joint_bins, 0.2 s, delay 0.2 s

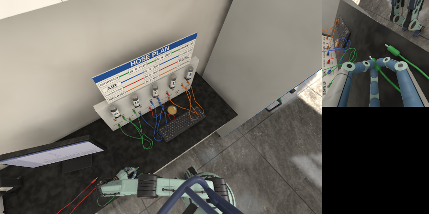R joints -57 64 64 -33 93 -23, 334 352 51, 6 -76 -65, -5 64 -76, 9, tips 0 -11 143, 13 4 144, -13 4 144. Torso joints 268. Base. Camera 168 242 1216, 39 -26 -89, -53 -85 1

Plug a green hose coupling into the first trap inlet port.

127 123 133 124 128 123 0 128 129 127 126 127 127 130 127 127 128 128 128 128
